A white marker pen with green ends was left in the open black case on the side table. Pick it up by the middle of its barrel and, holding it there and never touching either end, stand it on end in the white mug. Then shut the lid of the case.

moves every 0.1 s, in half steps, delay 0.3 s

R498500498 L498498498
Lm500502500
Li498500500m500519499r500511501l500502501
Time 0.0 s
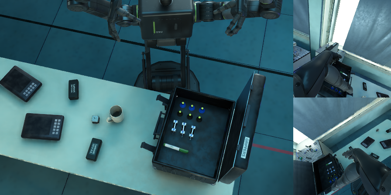C566 R464819472563564456424541450096t515488623i521606624m504606625r487607622l472604602e402833526 L562818478425558467465508593096t515512623i521394624m504394625r487393622l472396602e630860526

Li496500500m500544485r500542494l502524507
Li495500500m502555462r502563467l506554496
Lm502540457r503550448l507560468
Li498500500m502517470l505537455
Ll501511465
Lm500501494l500500486
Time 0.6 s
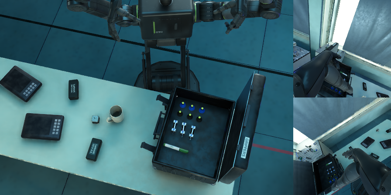C566 R463819472563564456424541450096t515488623i521606624m504606625r487607622l472604602e402833526 L562818478425558467465508593076t515512623i517395624m505448599r488451602l476439605e630860526

Li500501500m500500495r500499495l500499494
L496506492t500494501i500506501
L490516482502502498500t500489501i500511501
L480530464504506494500t500488501i500514501
L468544448506508492500t500487500i500514500
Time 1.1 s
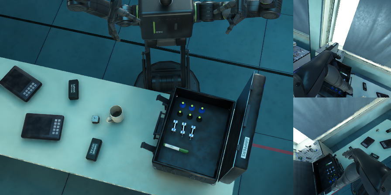C566 R463819472563564456424541450096t515488623i521606624m504606625r487607622l472604602e402833526 L562818478425558467465508593071t515512623i515396624m506457575r490460568l478461561e630860526

L460558434508510490500t500488500i500513500
L454566426508512488500t500487500i500513500
L453572420508514486500t500487500i500505500
L453574420508514484500t500496500i500505500
L454574422508512484500t500498500e480508458
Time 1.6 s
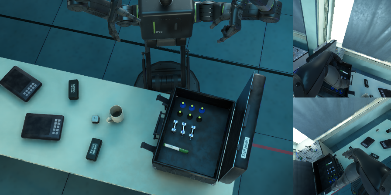C566 R463819472563564456424540450096t515488623i521606624m504606625r487607622l472604602e402833526 L556829467427564474471505595041t515492624i516417625m506457574r490460566l479461560e629862521

L452574422508512484500t500498500e476506456
L454572424508512486500t500501500e472506454
L454574424508512486500t500492499i500509499m500500499r500500499l500500499
L456576426506512486500t500498500i500501500m500499500r499500500l501500500
L454576426504512486500t500492499i500506499m500500499r500500499l500500499
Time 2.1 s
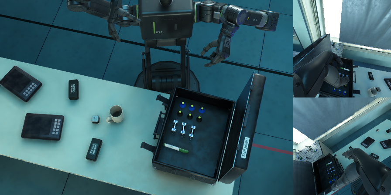C566 R463819471563564456424540450096t515488623i521606624m504606625r487607622l472604602e402833526 L544848447434574488483501599029t515484624i516424625m506457574r490460566l479461560e624864510

L456576426504512486500t500502500i500496500m500500501r500500501l500500501
L458578428504512486500
L460580428502510488500e458518454
L460580428502510490500e456518456
L462580430502512490500r500500499l500500499
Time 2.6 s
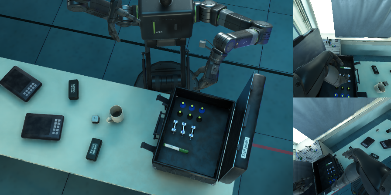C566 R463819471563564456424541450096t515488623i521606624m504606625r487607622l472604602e402833526 L534868429443582499494497600022t515479624i516427625m506457574r490460566l478461560e615868496

L464582430502514490500
L466584432500514492500
L470588432498514494500l501500500
L474588434498514496500
L476588436498516496500
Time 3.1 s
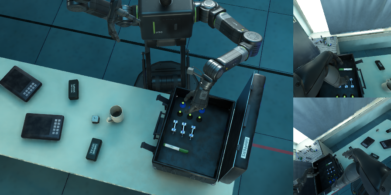C566 R463819471563564456424541450096t515488623i521606624m504606625r487607622l472604602e402833526 L524889411452587507505494600026t515482624i516425625m506457574r490460566l478461559e604874484

L478588438496516498500e448548470
L482592440496518500500e446550474
L488598444494520502500e448556478
L492598452494522504500e446562482
L496602468494518504500e458566488
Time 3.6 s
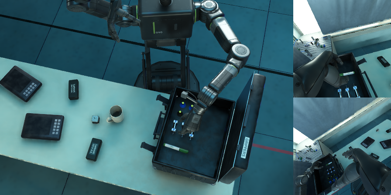C566 R463819471563564456424541450096t515488623i521606624m504606625r487607622l472604602e402833526 L518912394456589513519495598026t515482624i516425625m506457574r490460566l479461559e590886475

L498604486496512504500e478562496
L502602498e494556502
L502594502e498550506
L500576502
L500562502
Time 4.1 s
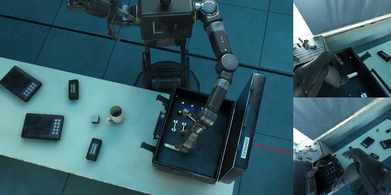C566 R463819471563564456424541450096t515488623i521606624m504606625r487607622l472604602e402833526 L516939385456588516533499594026t515482624i516425625m506457574r490460566l479461559e579901471

L502540502
L502526502
L502512502
hold
L502498502
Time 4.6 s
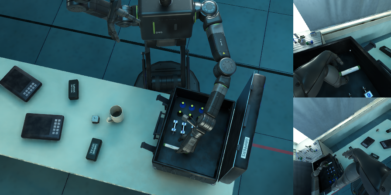C566 R463819471563564456424541450096t515488623i521606624m504606625r487607622l472604602e402833526 L516956385456588516533500594026t515482624i516425625m506457574r490460566l479461559e577911471

hold
hold
hold
hold
L502494504
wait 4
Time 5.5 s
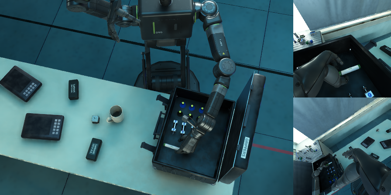C566 R463819471563564456424541450096t515488623i521606624m504606625r487607622l472604602e402833526 L516957385456588516533500594026t515482624i516425625m506457574r490460566l479461559e577912472

L500500502
L498504502
L496506502
L496508502
L496508500t500497500i500502500
L496510500t500498500i500501500
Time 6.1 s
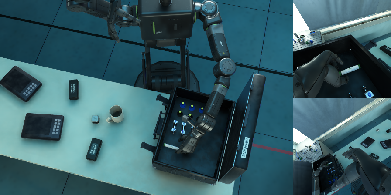C566 R463819471563564456424541450096t515488623i521606624m504606625r487607622l472604602e402833526 L516957385456588516533500594026t515482624i516425625m506457574r490460566l479461559e577912472

L496508502
L500510502t500497500i500502500
L502510502t500490499i500509499m500500497r500500498l500500498
L502510502t500499500i500502500m500499500r500500501l500500501
L500510504t500495499i500505499m500500499r500500499l500500499
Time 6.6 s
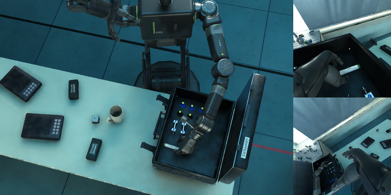C566 R463819471563564456424541450096t515488623i521606624m504606625r487607622l472604602e402833526 L515960385456588516533500594024t515480624i516426625m506457574r490460566l479461559e575913472

L500510502t499504501i499497501m500500502r500500501l500500501
L502510502t500503501m500500501
L502508502
L502510504
L500510502
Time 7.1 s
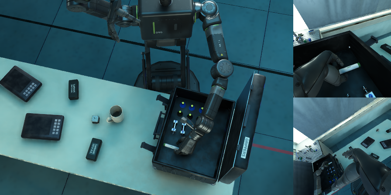C566 R463819471563564456424541450096t515488623i521606624m504606625r487607622l472604602e402833526 L515963385456588516533500594016t515475624i516431625m506457573r490460565l479461559e574915472

L502510502
L500508502
L500498504
hold
Lt499500500
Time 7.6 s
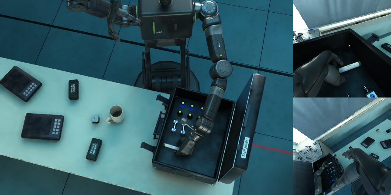C566 R463819471563564456424541450096t515488623i521606624m504606625r487607622l472604602e402833526 L515966385456588516533500594021t516479625i515428625m506456574r490460566l479461560e573916472

L502498500
hold
hold
L500496502
Lt499496500i500503500
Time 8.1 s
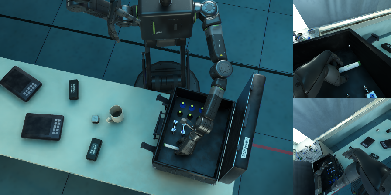C566 R463819471563564456424541450096t515488623i521606624m504606625r487607622l472604602e402833526 L515966385456588516533500594021t515479625i515428625m506456574r490460566l479461560e574916472

Lt500494500i500505500
Li500506500
Lt500495500i500506500
Lt500495500i500506500
Lt500495500i501506500
Lt500495500i501506500
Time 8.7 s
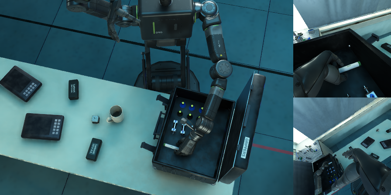C566 R463819471563564456424541450096t515488623i521606624m504606625r487607622l472604602e402833526 L515966385456588516533500594013t515473625i515433626m506456574r490460566l479461560e573916472

Lt500495500i501506500
Lt500496499i500504499
Lt501489496i502511496m500500498r500500498l500500498
Lt502482493i503518492m500500497r500500497l501500497
Lt502480493i503519492m500500497r500500497
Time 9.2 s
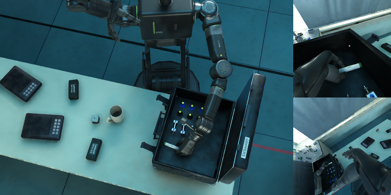C566 R463819471563564456424541450096t515488623i521606624m504606625r487607622l472604602e402833526 L515965385456588516533500594005t515468625i516439626m506456574r490460566l479461560e574916472

Lt502480492i503519492m500500497r500500497l501499497
Lt502480493m500500497r500500497
Lm500500497r500500497l500500498
Lm500500497r500500497l500500498
hold
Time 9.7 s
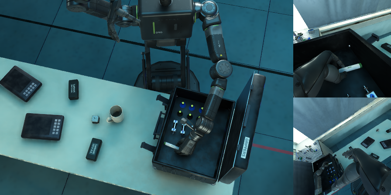C566 R463819471563564456424541450096t515488623i521606624m504606625r487607622l472604602e402833526 L515966385456588516533500594003t515467624i517441625m506456570r490460562l479460556e574916472

Lt504480493m500500497r500499497l500499498
L502488502
L502474502m500500497l500499498
L506452504498502498500m500499498r499499499
L512430504494508494500
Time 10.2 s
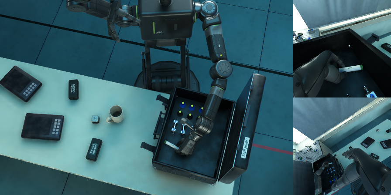C566 R463819471563564456424541450096t515488623i521606624m504606625r487607622l472604602e402833526 L515966385456588516533500594003t514466624i519441625m506456566r490460558l479460553e574916472

L520408506492514492500
L522394510490516490500t505480493m500500499r500498499l500499500
L516388516488518488500e530440502
L502386524484518486500e526436498
L478400536482520484500e522446504
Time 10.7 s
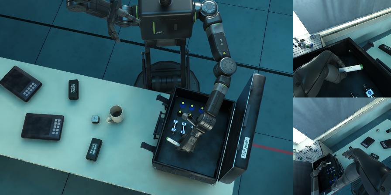C566 R463819471563564456424541450096t515488623i521606624m504606625r487607622l472604602e402833526 L517950385461591515539502592004t515467624i519441625m506455563r490459557l478459551e578910471

L452420546480520484500e512456502
L428444554478520484500e502462500
L414464559478518484500
L408486563478518484500
L404496563478518486500
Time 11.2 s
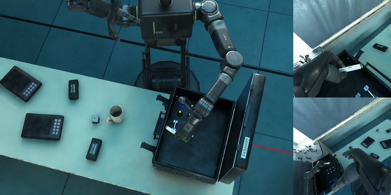C566 R463819471563564456424541450096t515488623i521606624m504606625r487607622l472604602e402833526 L513926393475597506554509583004t516467624i519441625m506455563r490457556l478458551e584897472

L406510561478518486500t505479493
L408516561478518486500
L410522561478518486500
L412526561478520486500e452492494
L414530561476520486500e446494494
